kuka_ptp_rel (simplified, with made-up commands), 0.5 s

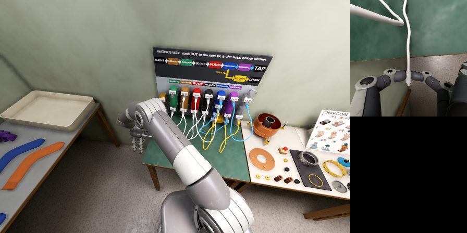R joints -28 70 9 69 -55 58 -108, 663 288 800, 17 -30 -94, -86 43 -29, 7, tips 0 -17 156, 30 126 156, 0 14 158, -30 125 156. Torso joints 844. Base. Head -8 48. Camera 18 146 1712, 66 -9 -74, -14 -99 0

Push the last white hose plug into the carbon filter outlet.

PTP_REL {A1 10.23, A2 -10.80, A3 9.56, A4 18.26, A5 8.81, A6 -11.66, A7 3.15}
GRIP(0.0)
